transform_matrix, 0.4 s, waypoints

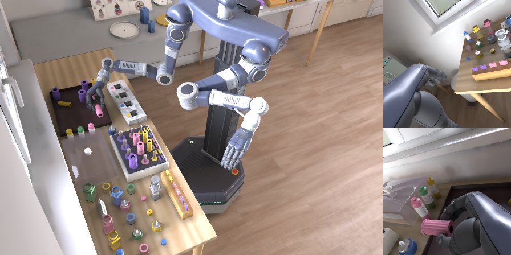R 475 -398 78, 37 72 -59, 89 -46 0, 24, tips 15 27 124, 24 66 125, 6 67 125, -10 40 60, -21 39 55. L 391 349 242, 20 2 -98, -97 -10 -20, 96, tips 15 12 123, 21 -106 124, 4 -106 125, -13 -107 122, -28 -104 102. Base. Camera 1263 762 1442, -55 -39 -74, -64 77 7
right matrix: 0.265 0.890 0.371 0.475 0.524 -0.455 0.719 -0.398 0.809 0.004 -0.587 0.078; gripper: 0.024; thumb: 0.015 0.027 0.124; index: 0.024 0.066 0.125; middle: 0.006 0.067 0.125; ring: -0.010 0.040 0.060; little: -0.021 0.039 0.055
left matrix: 0.101 -0.974 0.200 0.391 -0.995 -0.099 0.021 0.349 -0.001 -0.202 -0.979 0.242; gripper: 0.096; thumb: 0.015 0.012 0.123; index: 0.021 -0.106 0.124; middle: 0.004 -0.106 0.125; ring: -0.013 -0.107 0.122; little: -0.028 -0.104 0.102
base: 0.000 0.000 0.000

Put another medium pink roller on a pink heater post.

right matrix: 0.231 0.930 0.285 0.482 0.648 -0.366 0.669 -0.358 0.726 0.030 -0.687 0.162; gripper: 0.008; thumb: 0.017 0.046 0.119; index: 0.022 0.056 0.122; middle: 0.005 0.058 0.122; ring: -0.010 0.041 0.058; little: -0.021 0.041 0.052
left matrix: 0.101 -0.974 0.200 0.391 -0.995 -0.099 0.021 0.349 -0.001 -0.201 -0.979 0.242
